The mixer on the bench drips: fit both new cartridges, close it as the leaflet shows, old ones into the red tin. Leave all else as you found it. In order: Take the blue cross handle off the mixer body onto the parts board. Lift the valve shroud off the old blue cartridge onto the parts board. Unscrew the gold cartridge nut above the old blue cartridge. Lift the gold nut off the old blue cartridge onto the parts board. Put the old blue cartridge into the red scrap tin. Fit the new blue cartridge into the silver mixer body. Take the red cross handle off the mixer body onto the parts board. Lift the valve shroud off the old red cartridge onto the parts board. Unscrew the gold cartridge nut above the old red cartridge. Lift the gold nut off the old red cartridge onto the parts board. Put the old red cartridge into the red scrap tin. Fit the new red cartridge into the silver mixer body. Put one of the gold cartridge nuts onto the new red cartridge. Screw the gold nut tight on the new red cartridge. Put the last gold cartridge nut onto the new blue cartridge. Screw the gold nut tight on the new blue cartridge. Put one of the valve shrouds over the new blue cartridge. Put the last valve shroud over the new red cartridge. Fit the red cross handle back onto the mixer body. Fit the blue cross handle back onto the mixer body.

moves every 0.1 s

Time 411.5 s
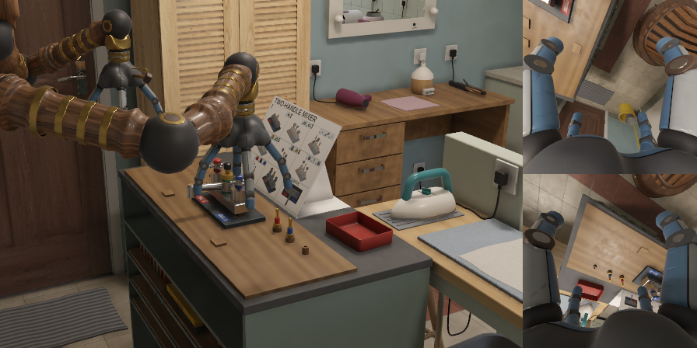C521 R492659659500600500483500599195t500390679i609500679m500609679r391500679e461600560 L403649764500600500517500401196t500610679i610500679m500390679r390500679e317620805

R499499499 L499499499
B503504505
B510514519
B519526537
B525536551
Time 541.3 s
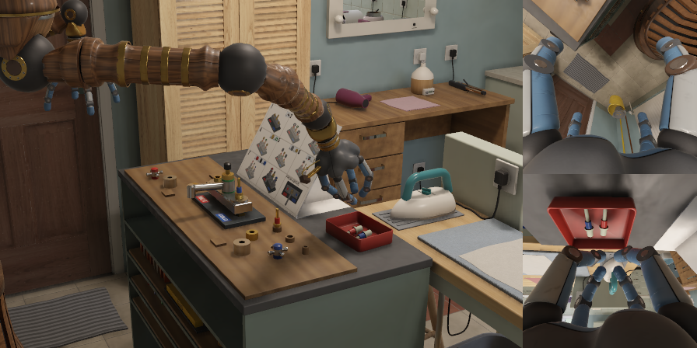C521 R565687719539589524518467593026t500477678i524500678m500523678r476500678e492578620 L360649820500600500543500410196t500610679i610500679m500390679r390500679e265621818

R455474498494502512500i500500501r500500501e500477500 Le502496504
R451483498494502514500e499482502
R449488497493502514500e500487507
R448494498493502514500e500491509
R448497498493503514500
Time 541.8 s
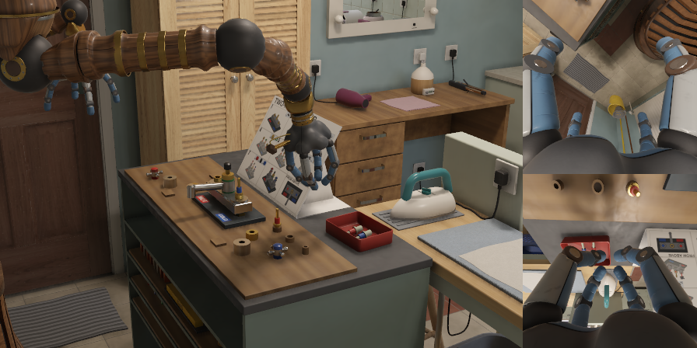C521 R538678718519598512528483595028t500476679i524500679m500524679r476500679e491567620 L360649820500600500543500410196t500610679i610500679m500390679r390500679e265621818

R451501497493503513500
R457503498493502512500
R467507498494502509500e501506513
R477510498496501506500e501506512
R488512499498500504500e501511508
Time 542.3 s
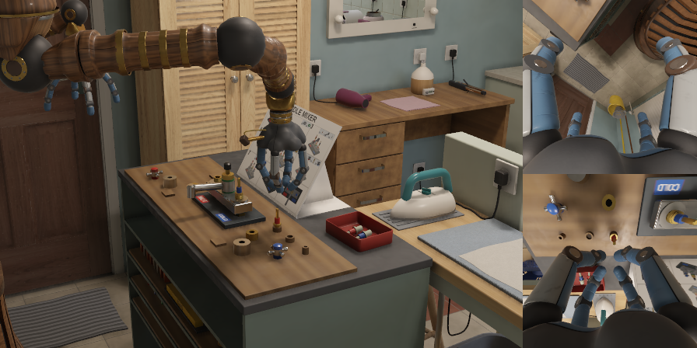C521 R517681717502600500533499594028t500476679i524500679m500524679r476500679e492567624 L360649820500600500543500410196t500610679i610500679m500390679r390500679e265621818

R496512499e501512506
R499508498e500507502
Re500503501
hold
hold
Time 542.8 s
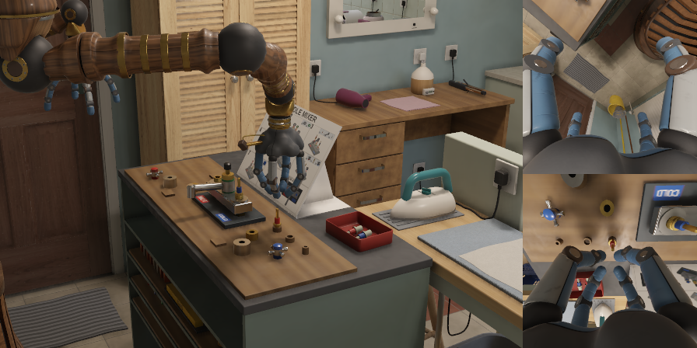C521 R516684717500600500533500594028t500476679i524500679m500524679r476500679e492570625 L360649820500600500543500410196t500610679i610500679m500390679r390500679e265621818

hold
hold
R499505499500496500500
R498512500500491500500
R496521501500485500500
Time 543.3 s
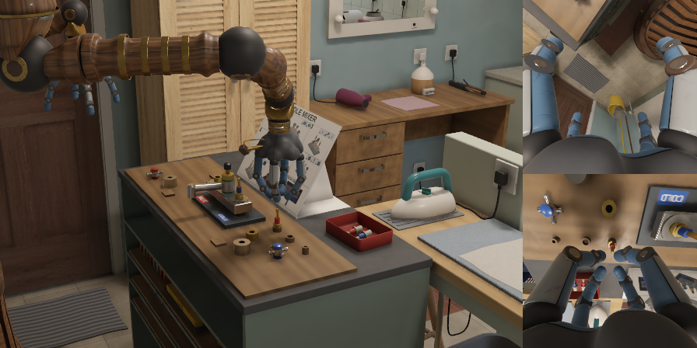C521 R515688718500600500524500597028t500476679i524500679m500524679r476500679e492572626 L360649820500600500543500410196t500610679i610500679m500390679r390500679e265621818

R496529502500482500500e501518510
R497533502501487500500
R498533501t500503500i498500500m500497500r502500500
R499526498500499499500t500505500i495500500m500495500r505500500
R500516498t500505500m500494500
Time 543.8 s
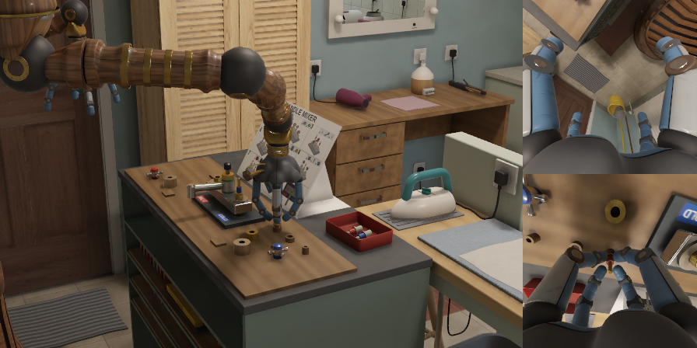C521 R514705718500600500508500600021t500480679i521500679m500521679r479500679e492584629 L360649820500600500543500410196t500610679i610500679m500390679r390500679e265621818

R499507499t500505500i495500500m500494500r505500500
Rt500505500i495500500m500494500r505500500
Rt500505500i495500500m500494499r505500500
Rt500501500i494500500m500498499r506500500
Ri499500500r506500500
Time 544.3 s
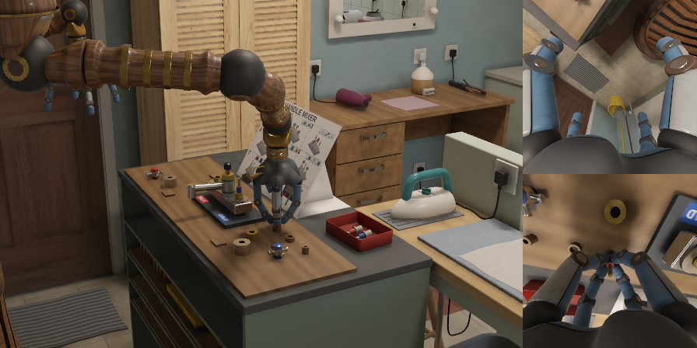C521 R514706719500600500508500600012t500484680i516500680m500516680r485500680e492585630 L360649820500600500543500410196t500610679i610500679m500390679r390500679e265621818

Rt500506496i492500495m500491495r507500495
R500499499t500512494i485500491m500483492r513500491
R500493499t500513493i481500489m500481490r516500489e500495501
R499483499t500510495i485500491m500485492r513500492e501490501
R499471499e501483498
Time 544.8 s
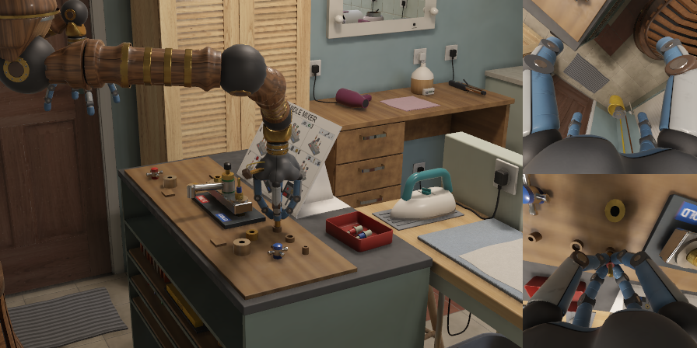C521 R514701719500600500508500600009t500486679i515500679m500515679r486500679e492582629 L360649820500600500543500410196t500610679i610500679m500390679r390500679e265621818

R497462500t500510494i485500491m500484491r514500492e501478496
R495454504t500511494i484500490r515500491e500475499
R491453509500501501500e499473503
R485456517500503501500t500512493i482500489m501482489r517500490e498475509
R482459523500504500500t500514492i480500488m501480487r518500488e498479516
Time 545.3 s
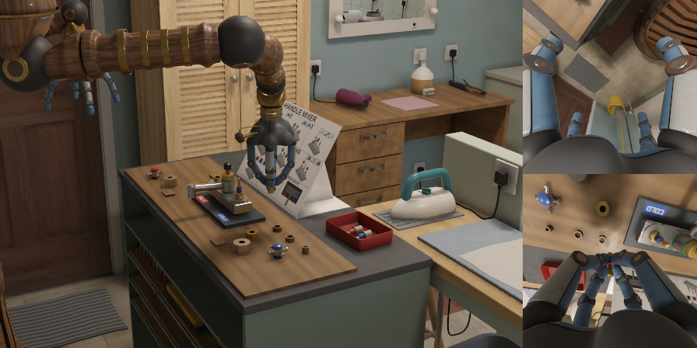C521 R509677725500600500511500599009t500486679i515500679m500514679r486500679e492567629 L360649820500600500543500410196t500610679i610500679m500390679r390500679e265621818

R477466528500504500500m501480488e498485523
R473472531500504501500r518500489e497487528
R470480534500504501500e496491532
R469484536500505500500e495495535
R468488537500505500500e494498537
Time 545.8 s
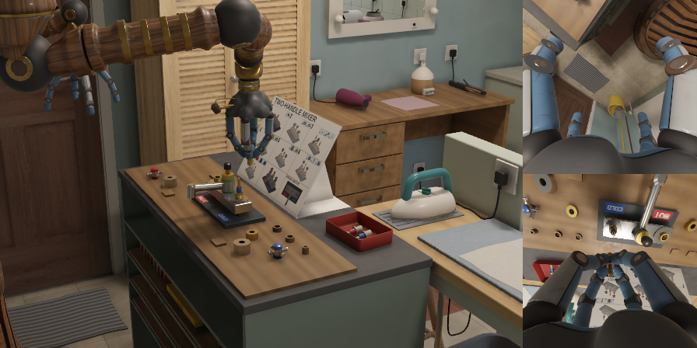C521 R495665742500600500519500598009t500486679i515500679m500514679r486500678e489559643 L360649820500600500543500410196t500610679i610500679m500390679r390500679e265621818

R468492538500505500500e493502538
R468496538500505500500e491502540
R468500537501505500500e490505540
R468504537501505500500e489509539
R470509535501505500500e488513539
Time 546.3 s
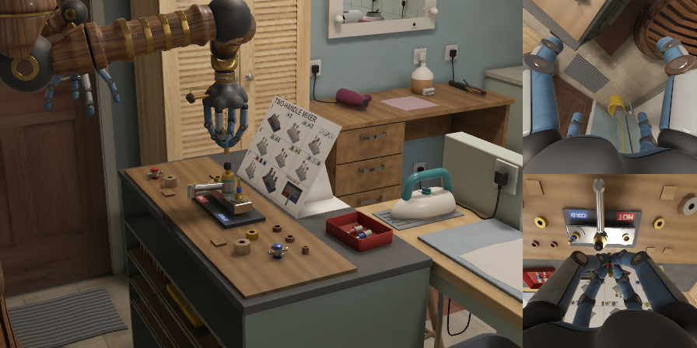C521 R476665766500600500530500596009t500486679i515500679m500514679r486500678e484561665 L360649820500600500543500410196t500610679i610500679m500390679r390500679e265621818

R476518528501504500500e489516533
R483525519501503500500e491520527
R491525509e495520516
R497521501e498516508
R499517498e499512504
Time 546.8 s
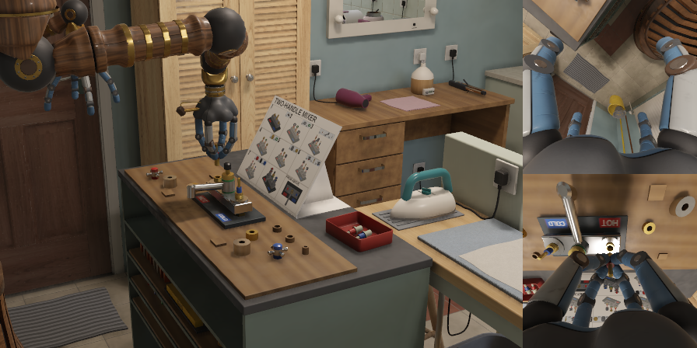C521 R470678774500600500533500594009t500486679i515500679m500514679r486500678e480569676 L360649820500600500543500410196t500610679i610500679m500390679r390500679e265620818

R500512498e499509503
R499506498e499506503
R499501499
hold
hold
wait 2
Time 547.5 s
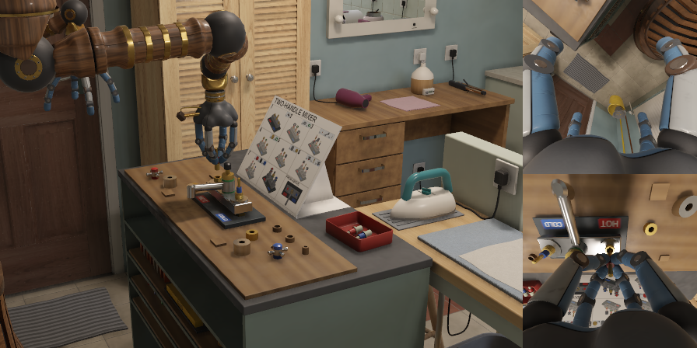C521 R470681774500600500533500594009t500486679i515500679m500514679r486500678e480571677 L360649820500600500543500410196t500610679i610500679m500390679r390500679e265621818

hold
R500504499
R501510499
R501511499
R500509499
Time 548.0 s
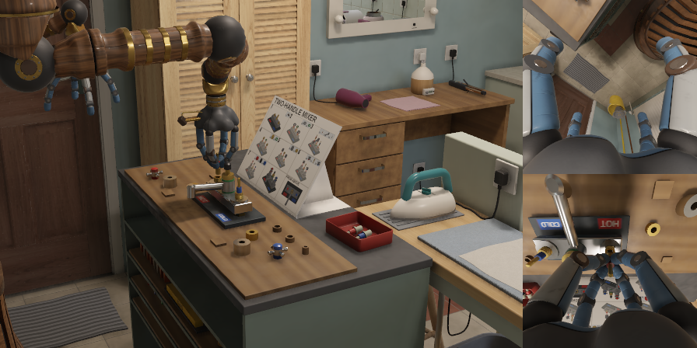C521 R470685774500600500533500594009t500486679i515500679m500514679r486500678e480574677 L360649820500600500543500410196t500610679i610500679m500390679r390500679e265621818

R499509499
R499509498
R499509498e498506506
R500510499m502481489e497506506
R500509499
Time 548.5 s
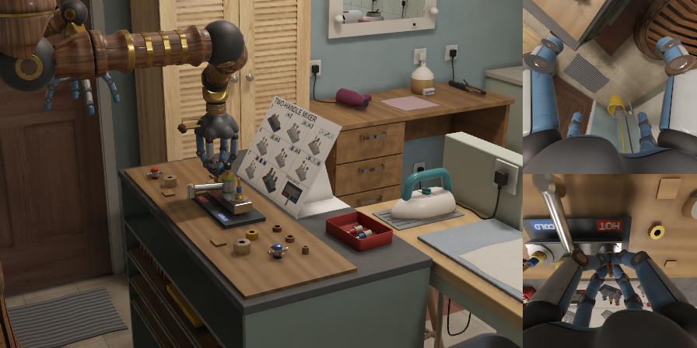C521 R470691774500600500533500594009t500486679i515500679m500514679r486500678e480577679 L360649820500600500543500410196t500610679i610500679m500390679r390500679e265620818

R500507498
R500504498
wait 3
Rt500507496i489500494m501490495r509500495
R499502499t500501500i499500500m500499500r501500500
Rt500499500i501500500m500501500r499500500
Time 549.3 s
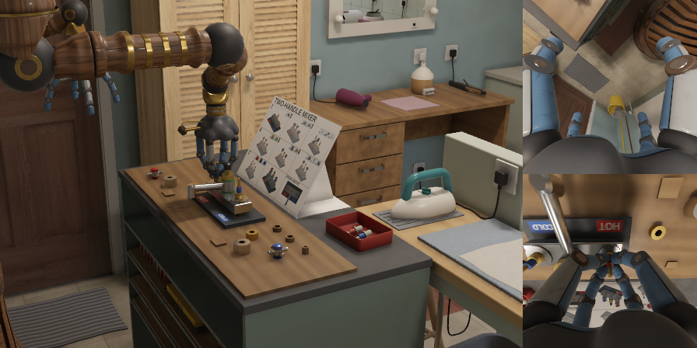C521 R470691774500600500533500594011t500484679i516499679m500515679r485499679e480578679 L360649820500600500543500410196t500610679i610500679m500390679r390500679e265621818

Rt500499500i501500500m500502500r499500500
Rt500498499i502500499m500502499r498500499
R499500498t500498499i503500499m500503499r497500499
R499499498t500491500i509500500m500509500r490500500
R500497498t500486499i513501500m500513500r487501500
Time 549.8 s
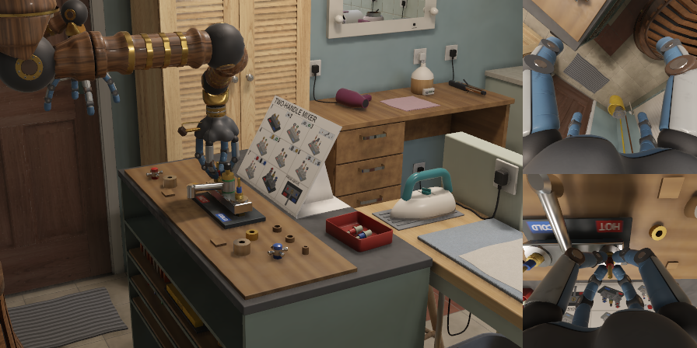C521 R470692774500600500533500594024t500477679i522499678m500521678r479499678e480579679 L360649820500600500543500410196t500610679i610500679m500390679r390500679e265621818

R500491498t500490500i510501500r489501501
R499484499t500499500i501500500m500503500r498500501
R499474499t500499501i502500501m500503501r497500501e500487500
R499468499e500482499
R498472500500496500500r497500500e499485501
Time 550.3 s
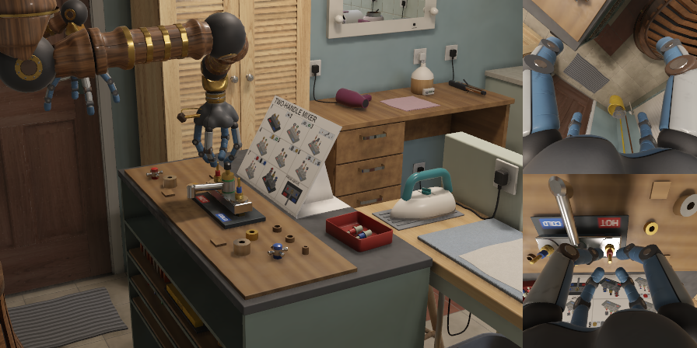C521 R470680774500600501532499595040t500470679i529500679m500530679r470500679e480572677 L360649820500600500543500410196t500610679i610500679m500390679r390500679e265621818

R495479503499490500500t500499500
R491487508499479500500i501500500
R487492513500468500500e493504514
R483496516500459500500e491506517
R481498518500454500500e489508520
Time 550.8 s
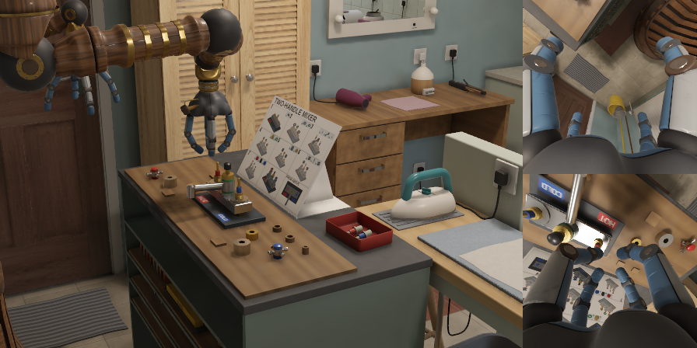C521 R463675781500600500475500597041t500469679i531500679m500530679r469500679e478570682 L360649820500600500543500410196t500610679i610500679m500390679r390500679e265620818

R479502519500452500500e487510523
R480504519500452500500e487513521
R481507518500453500500e486515522
R481512517501454500500e486514522
R482521517501458499500
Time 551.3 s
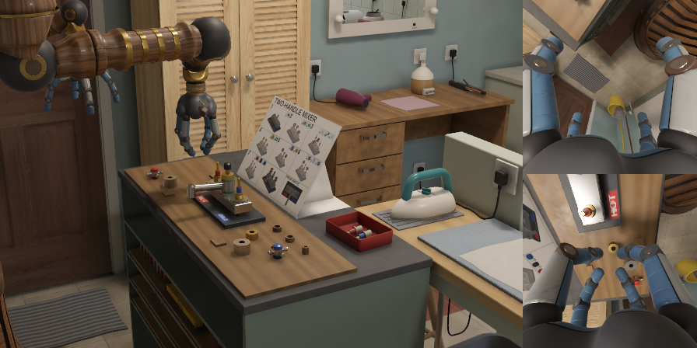C521 R453680792500600500408500540041t500469679i531500679m500530679r469500679e471577693 L360649820500600500543500410196t500610679i610500679m500390679r390500679e265621819

R484529515501463499500
R489532509501475500500
R495530503501487500500e490520511
R498523499
R499514499
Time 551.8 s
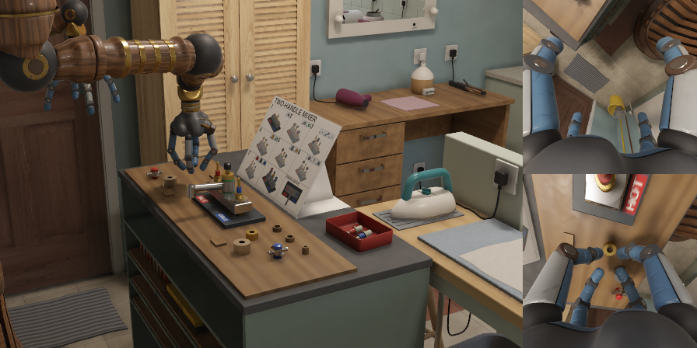C521 R449695797500600500400500508041t500469679i531500679m500530679r469500679e465588699 L360649820500600500543500410196t500610679i610500679m500390679r390500679e265621819

R499507498
R499502498
hold
hold
R500506499
R500514499
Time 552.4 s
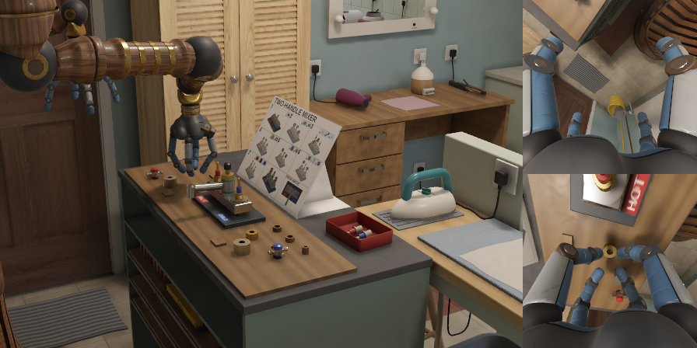C521 R449698797500600500400500508041t500469679i531500679m500530679r469500679e465590700 L360649820500600500543500410196t500610679i610500679m500390679r390500679e265621819

R499524499
R499529499t500503500i497500500m500497500r503500500e490518507
R499525499t500505500i494500500m500494500r505500500
R499516499t500505500r505500500
R500507498t500505500i494500500m500494500r506500500
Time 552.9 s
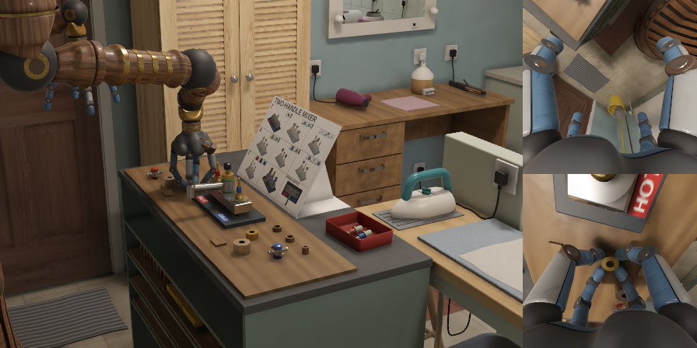C521 R449711797500600500400500508032t500474679i527500680m500526679r473500679e461598702 L360649820500600500543500410196t500610679i610500679m500390679r390500679e265621819

R500501498t500505500i499500500m500494500r506500500
Rt500500499i500500499m500499499r506500500
Rt500504498i493500497m500493497r505500498
Rt500509495i485500493m500486492r511500493
Rt500511495i482500492m500484492r513500492
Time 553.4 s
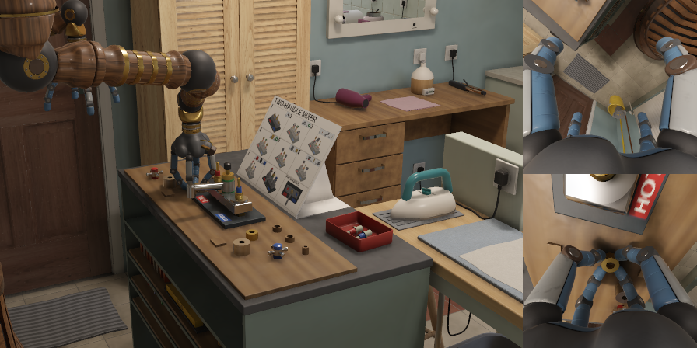C521 R449712797500600500400500508028t500476679i525500679m500524680r477500679e461599701 L360649820500600500543500410196t500610679i610500679m500390679r390500679e265621819

R499498498m500484492r514500492
R499490498
R500481499500499500500t500511495m501484492
R501467498500498500500i484499492r515501492e505480499
R501456497500497500500t500511494i483499491m502482491r516501491e508473496
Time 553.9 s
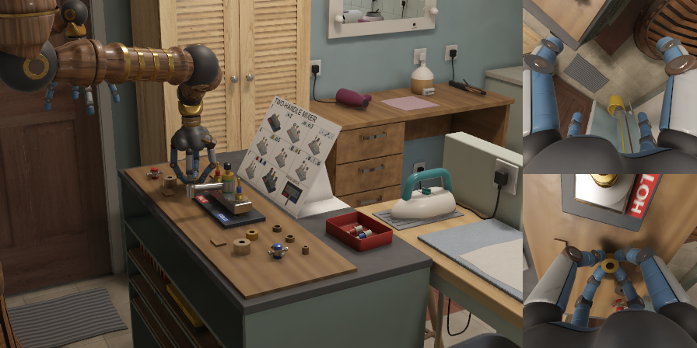C521 R449704796500600500400500507027t500477679i524501679m499523679r477499679e464593700 L360649820500600500543500410196t500610679i610500679m500390679r390500679e265621819

R502448496500495500500t500513493i481499490m502480490r518501490e509471494
R504446493500492500500i480499489m502479489r519501490e509469494
R507445491499486500500m501479489
R511447486499480500500
R516452481499470501500e514477479
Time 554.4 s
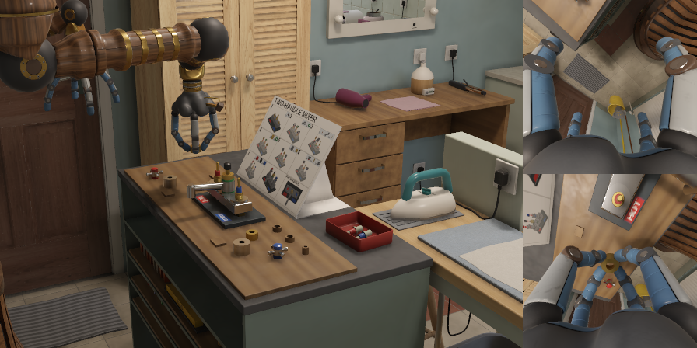C521 R453675793501600501401501484027t500477679i524500679m500523679r477500678e471576693 L360649820500600500543500410196t500610679i610500679m500390679r390500679e265621818

R521459475499461501500e515479476
R523473473500457500500e515487475
R524487472500456500500e514496476
R522502474499459500500e512506478
R520517477499464500500e509513484
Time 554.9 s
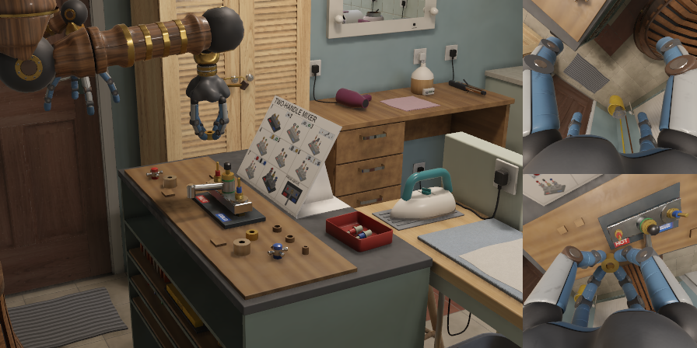C521 R465663779501600501442501419027t500477679i524500679m500523679r477500678e480570677 L360649820500600500543500410196t500610679i610500679m500390679r390500679e265621818

R514532483499473500500e505520492
R508542490500485500500e502525499
R502541495500494500500e499527502
R500531498e497522506
R499521499e497513504
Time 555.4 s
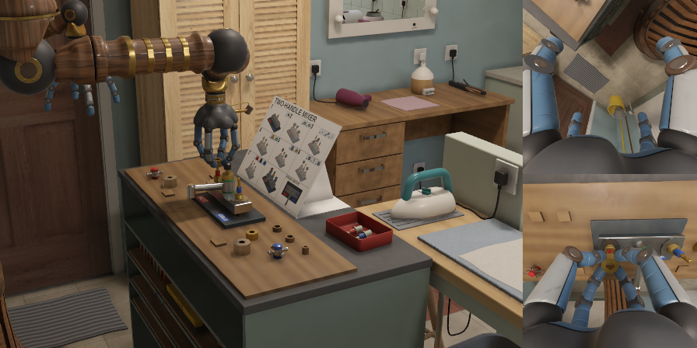C521 R470684774500600499467499406027t500477679i524500679m500523679r477500678e481582675 L360649820500600500543500410196t500610679i610500679m500390679r390500679e265621819

R499516498e497509505
R499511497i480498490m502479489r519502490
hold
R500499499
hold
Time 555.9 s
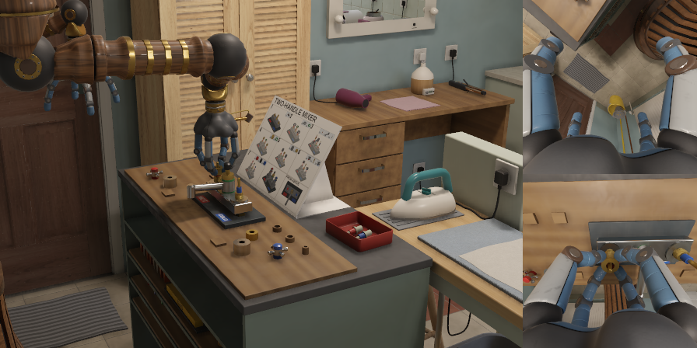C521 R470689774500600500466500406027t500477679i524500679m500523679r478500678e481584676 L360649820500600500543500410196t500610679i610500679m500390679r390500679e265620818

hold
hold
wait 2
R499502498
R499506499
R499505499
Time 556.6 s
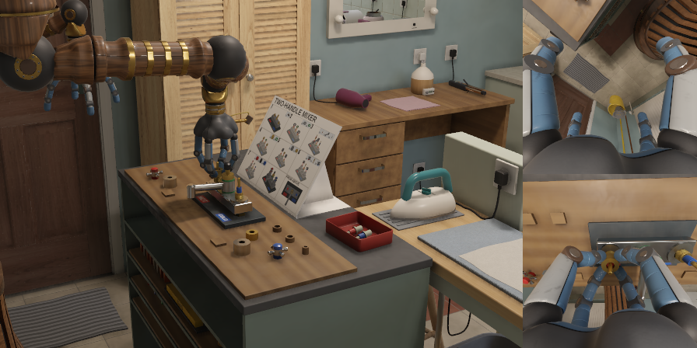C521 R469690774500600500466500406027t500477679i524500679m501523679r478500678e481585676 L360649820500600500543500410196t500610679i610500679m500390679r390500679e265620818

R500502499
hold
R499500499
R498500498
hold
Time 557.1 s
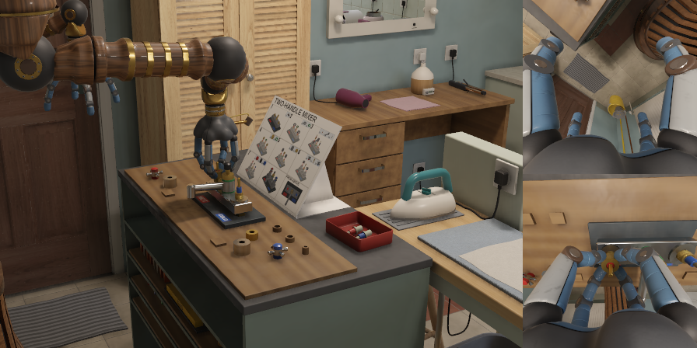C521 R469692774500600500466500406027t500477679i524500679m501523679r478500678e480586676 L360649820500600500543500410196t500610679i610500679m500390679r390500679e265620818

hold
R500499498
hold
hold
Ri479499489r518500490
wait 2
R500502499t500512494i481500490m502481490r516501491
R500504499i482500491m502482491r516501492
R499505499t500511495r515501492
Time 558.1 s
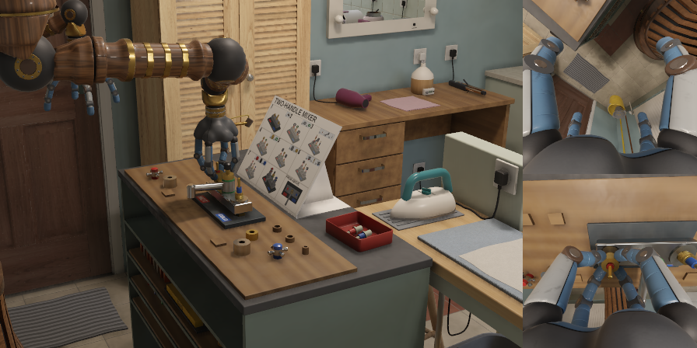C521 R470693774500600500466500406027t500477679i524500679m501523679r478500678e480587676 L360649820500600500543500410196t500610679i610500679m500390679r390500679e265620818

R499504499500501500500i483499491m502483491
R499502498500507500500
R499501498500515500500r514500493
R499501499497523498500i483500492e494499513
R499501500493529495500
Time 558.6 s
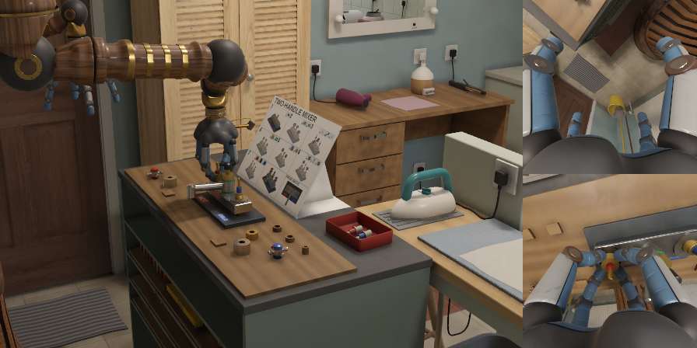C521 R470694774501600498447499415027t500477679i524500679m501523679r477500678e479587678 L360649820500600500543500410196t500610679i610500679m500390679r390500679e265621818

R498501501491533492500
R498501501491537490500e480499534
R498500500495541491500
R499500499500544492500t501510495m499483492r512499495e492502512
R500500497503545492500
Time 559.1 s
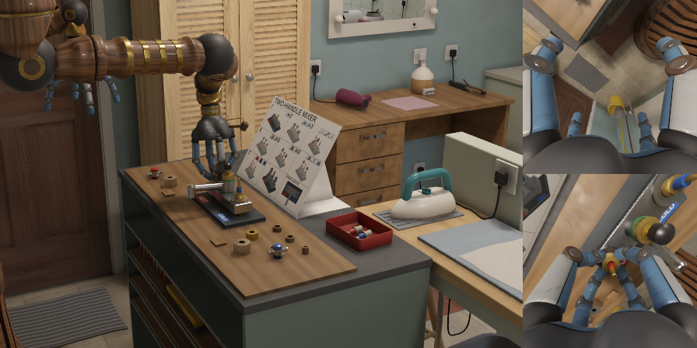C521 R469694775508598484404504473027t500476679i526499681m503523679r479501677e473586689 L360649820500600500543500410196t500610679i610500679m500390679r390500679e265621819

R499500497503545492500i481502490m498484492r510499495e496500506
R499500498503545492500t501511494i480502489
R499500498503545492500t501512494i481503490m499486493e497500504
R499499498503544492500
R499499498503544492500e497501504
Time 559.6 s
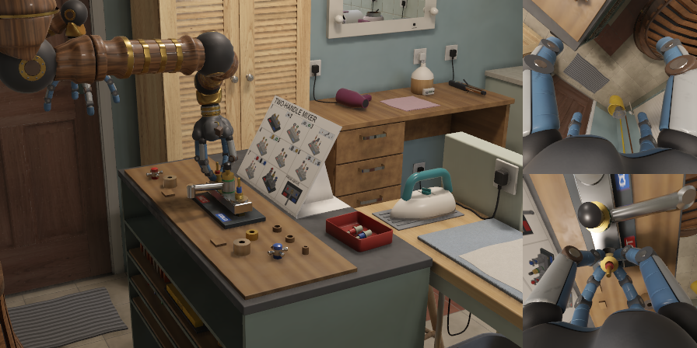C521 R469694775508598484419516557027t500475680i524499680m500522678r477499678e473585689 L360649820500600500543500410196t500610679i610500679m500390679r390500679e265621819

R499499498503544492500
R499499498503544492500t501513493i483502491m501488495r513501494e496500506
R499499498503545492500
R499499499504545492500e497500505
R499499499504544492500t501513493i485501492m503487494r515501492
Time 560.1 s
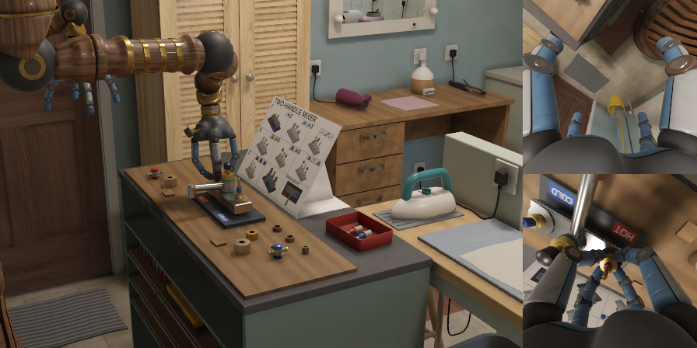C521 R469694775508598484494517598027t500475680i522500678m499522678r476499679e473585689 L360649820500600500543500410196t500610679i610500679m500390679r390500679e265621818

R499499498503544492500e497501504
R499499498503545492500i486500493r516501492
R499499499503545492500e496500506
R499499499503544492500
R499499499503544492500i487499494r517501491e496500505
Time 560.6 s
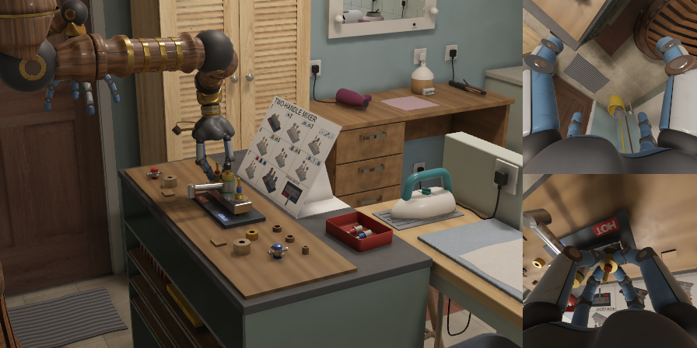C521 R469694775508598483573506568027t500477679i522500677m499523679r475499680e473584690 L360649820500600500543500410196t500610679i610500679m500390679r390500679e265621819

R499499498504544492500
R499499499504544491500i488499495m503484492r518500490e497501505
R499499499503545492500e496500506
R499499499503545492500
R499499499504544492500e497501506
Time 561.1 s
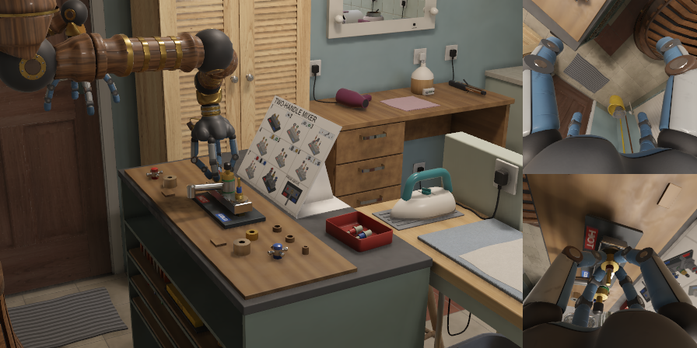C521 R469694775508598483599490488027t500478677i522501678m500525680r475501679e473584690 L360649820500600500543500410196t500610679i610500679m500390679r390500679e265621818

R500499499504543492500
R500498498503540492500t500508496i487497494e497498504
R500499498502530494500
R499499499501519496500t500506498i489499495m500486493r513498494
R499498499500510498500t500502499i496500498m500495498r504499498
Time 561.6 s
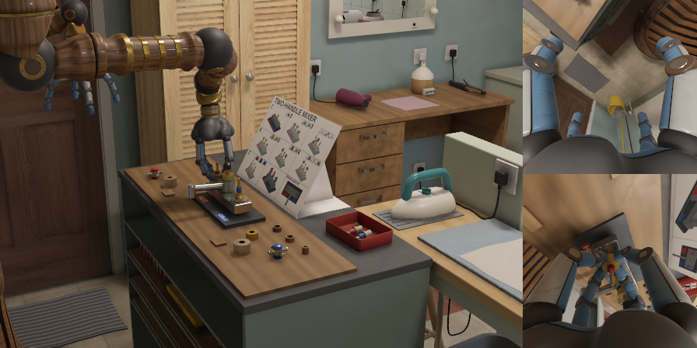C521 R469694775508598484570482431027t500479677i524501679m501526681r477502679e473583690 L360649820500600500543500410196t500610679i610500679m500390679r390500679e265621818

Rt500499500i500501500m499500500r499500500
Rt500499500i501500500m500501500r498500500
R500498498t500498500i501500499m500501499r498500500
R500497498t500498500i502500499m500502499r498499500
R499497499500499500500t500494500i505500499m500506499r495499500
